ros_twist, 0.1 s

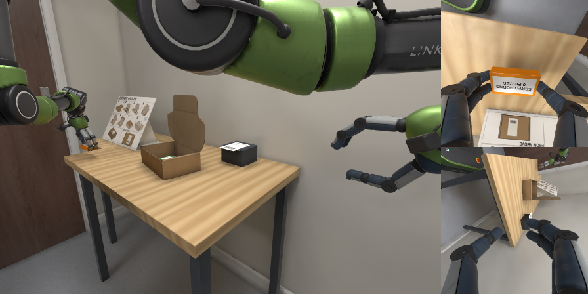R 552 -448 204, -3 88 -47, -1 47 88, 39, tips 0 -29 145, 12 28 147, -12 27 146. L 232 542 62, 21 6 -98, -29 96 -1, 69, tips 0 43 145, 12 -44 146, -12 -43 146. Base. Camera 164 -599 325, 57 78 -28, 81 -59 0

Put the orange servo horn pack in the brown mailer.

right_twist: {linear: {x: 0.000, y: 0.000, z: 0.000}, angular: {x: 0.00, y: 0.00, z: 0.00}}
right_gripper: {position: 0.039}
right_thumb: {thumb_x: 0.000, thumb_y: 0.000, thumb_z: 0.000}
right_index: {index_x: 0.000, index_y: 0.000, index_z: 0.000}
right_middle: {middle_x: 0.000, middle_y: 0.000, middle_z: 0.000}
left_twist: {linear: {x: 0.258, y: -0.079, z: 0.037}, angular: {x: -0.12, y: 0.04, z: -0.21}}
left_gripper: {position: 0.054}
left_thumb: {thumb_x: 0.000, thumb_y: 0.000, thumb_z: 0.000}
left_index: {index_x: 0.000, index_y: 0.000, index_z: 0.000}
left_middle: {middle_x: 0.000, middle_y: 0.000, middle_z: 0.000}
cmd_vel: {linear: {x: 0.000, y: 0.000}, angular: {z: 0.00}}
